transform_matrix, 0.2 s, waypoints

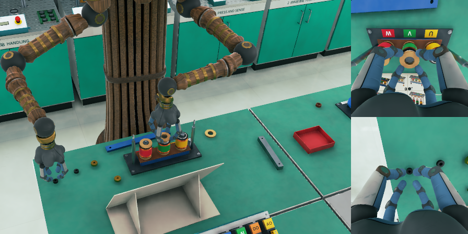R 636 -546 56, 0 0 -100, 64 77 0, 33, tips 0 -26 179, 27 0 179, 0 27 179, -26 0 179. L 609 -27 153, 0 0 -100, -77 64 0, 53, tips 0 36 179, 36 0 179, 0 -37 179, -36 0 179. Base. Camera 1941 -467 1478, -71 26 -65, 30 95 6
right matrix: -0.769 0.639 0.000 0.636 0.639 0.769 0.002 -0.546 0.001 0.001 -1.000 0.056; gripper: 0.033; thumb: 0.000 -0.026 0.179; index: 0.027 0.000 0.179; middle: 0.000 0.027 0.179; ring: -0.026 0.000 0.179
left matrix: -0.636 -0.772 -0.001 0.609 -0.772 0.636 -0.005 -0.027 0.004 -0.002 -1.000 0.153; gripper: 0.053; thumb: 0.000 0.036 0.179; index: 0.036 0.000 0.179; middle: 0.000 -0.037 0.179; ring: -0.036 0.000 0.179
base: 0.000 0.000 0.000

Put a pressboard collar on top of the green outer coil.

right thumb: 0.000 -0.027 0.179; middle: 0.000 0.026 0.179
left matrix: -0.636 -0.772 -0.001 0.609 -0.772 0.636 -0.005 -0.027 0.004 -0.002 -1.000 0.145; gripper: 0.038; thumb: 0.000 0.033 0.178; index: 0.032 0.000 0.178; middle: 0.000 -0.032 0.178; ring: -0.032 0.000 0.178
